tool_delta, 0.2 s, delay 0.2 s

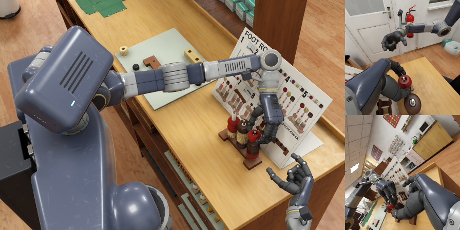R 227 950 554, -49 0 87, 87 0 49, 50, tips 15 3 124, 15 91 125, 6 44 75, -10 40 66, -21 39 60. L 169 982 687, -45 86 -23, -47 -1 88, 37, tips 16 -21 124, 24 -72 126, 7 -73 126, -10 -43 56, -22 -42 51. Base. Camera 1972, -8 78 62, 100 10 0

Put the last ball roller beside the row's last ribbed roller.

R500500500m500500500r500500500l501500499 L494500510500500500508t500504500i500497500m500497500r500500500l501500501 B500500500
